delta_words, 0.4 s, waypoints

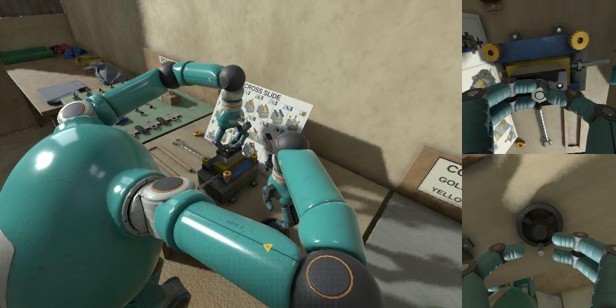R 133 525 406, 0 100 0, 47 0 -88, 32, tips 0 -26 129, 12 24 131, -12 24 131. L 6 458 634, -1 100 -1, -81 -1 -58, 11, tips 0 17 129, 12 -11 130, -12 -12 130. Base. Camera 1453, 1 61 79, 100 -2 0

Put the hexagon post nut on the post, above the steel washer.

R up 1 open 1t500500500i500500500m500500500 L left 1 down 2 near 3 tipnear 1 cw 51 close 11t500494497i500506497m500507497 B500500500
